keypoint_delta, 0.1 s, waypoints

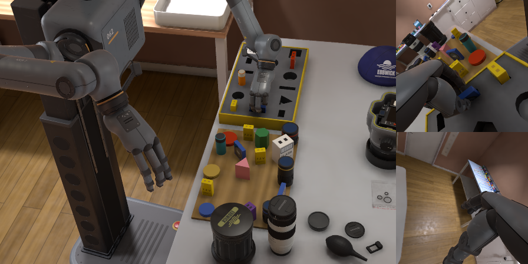R -175 917 884, -1 100 0, 64 1 -77, 96, tips 17 -13 122, 29 106 123, 6 107 125, -18 107 121. L 108 1447 1645, 0 100 -4, 30 4 95, 13, tips 17 -32 123, 25 -61 124, 6 -60 125, -14 -43 56. Base. Camera 1517, -5 69 72, 100 7 0

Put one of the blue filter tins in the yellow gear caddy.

R499500500502500500502500500 L500498499505501518495500486t500510500i501491500m500489500r500501505 B500500500
